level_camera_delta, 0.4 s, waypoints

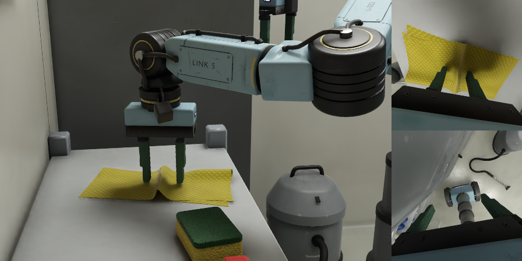R 204 180 1331, 0 100 0, 61 0 79, 110. L -58 333 830, 1 100 0, -99 1 11, 46. Camera 1314, 0 29 96, 100 1 0

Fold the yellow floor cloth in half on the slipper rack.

R500500500 L499501496499500500500
